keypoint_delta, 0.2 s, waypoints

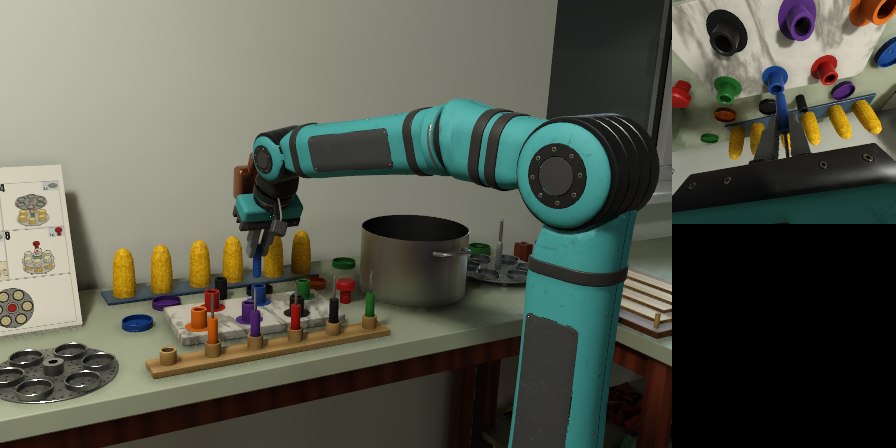R -134 380 1299, -24 87 44, -88 -1 -47, 15. Camera 505, 1 24 97, 100 -3 0

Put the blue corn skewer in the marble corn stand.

R503508509496500498507500503
